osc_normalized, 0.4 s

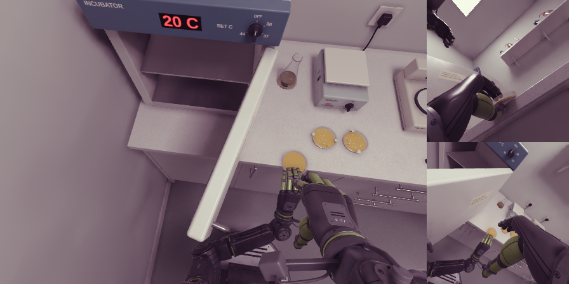R 292 44 1259, 0 0 -100, 100 0 0, 96, tips 15 -12 123, 21 106 124, 4 106 125, -13 107 122, -28 104 102. L 469 -57 917, 100 0 0, 0 4 -100, 14, tips 15 -32 125, 21 -61 126, 4 -60 126, -13 -60 122, -27 -63 109. Camera 233 199 1716, 37 6 -93, 14 -99 -1

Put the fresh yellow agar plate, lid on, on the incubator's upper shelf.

[0.000, 0.000, 0.000, 0.000, 0.000, 0.000, -1.00, 0.000, 0.000, 0.000, 0.000, 0.000, 0.000, 0.000, 0.000, 0.000, 0.000, 0.000, 0.000, 0.000, 0.000, 0.000, 0.000, 0.000, 0.000, 0.000, 0.000, 0.000, 1.00, 0.007, -0.087, -0.034, 0.000, 0.042, -0.016, 0.000, 0.021, -0.008, -0.001, 0.021, -0.004, 0.000, 0.039, 0.000]
